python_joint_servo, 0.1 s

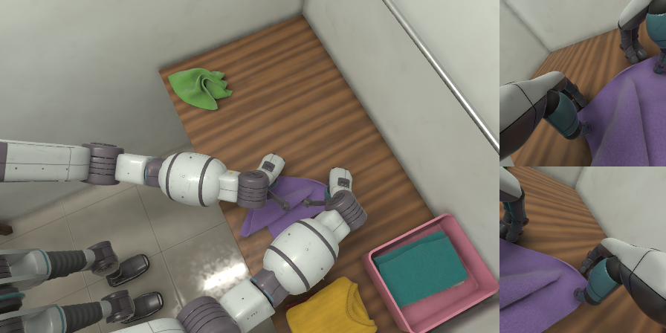R joints 64 13 -41 45 59 -53 -37, 898 -90 22, 0 0 -100, 69 72 0, 38, tips 21 29 153, 30 87 155, 6 87 155. L joints 44 5 -40 81 -14 -93 77, 741 30 22, 0 0 -100, -74 -68 0, 39, tips 21 -28 153, 30 -87 155, 5 -87 154. Torso joints 536. Base. Camera 529 -256 1148, 14 30 -94, 90 -43 0
right.servo_j([1.121, 0.222, -0.708, 0.783, 1.026, -0.929, -0.646])
right.gripper.move(0.038)
right.move_thumb(0.021, 0.029, 0.153)
right.move_index(0.030, 0.087, 0.155)
right.move_middle(0.006, 0.087, 0.155)
left.servo_j([0.763, 0.095, -0.699, 1.414, -0.240, -1.631, 1.343])
left.gripper.move(0.039)
left.move_thumb(0.021, -0.028, 0.153)
left.move_index(0.030, -0.087, 0.155)
left.move_middle(0.005, -0.087, 0.154)
torso.move(0.536)
base.move(0.000, 0.000, 0.000)

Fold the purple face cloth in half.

right.servo_j([1.123, 0.219, -0.707, 0.774, 1.028, -0.925, -0.653])
right.move_thumb(0.022, 0.029, 0.153)
left.servo_j([0.763, 0.094, -0.699, 1.410, -0.240, -1.627, 1.344])
left.gripper.move(0.037)
left.move_thumb(0.021, -0.029, 0.153)
